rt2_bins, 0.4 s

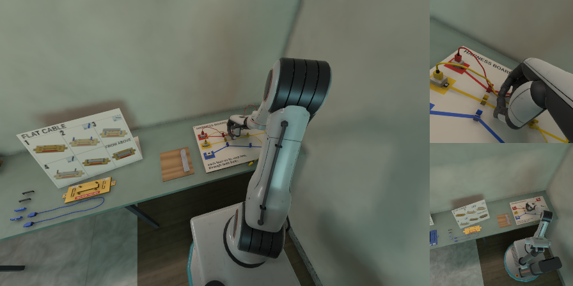R 603 -143 841, 5 20 -98, 100 -2 4, 0, tips 25 57 155, 27 74 157, 9 62 101, -14 57 90, -30 56 81. Base. Camera 13 134 1580, 59 -18 -78, -29 -96 0

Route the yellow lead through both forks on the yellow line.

0 119 135 126 92 134 131 255 128 128 128 128 128 128 128 128 123 128 129 123 128 130 124 128 128 128
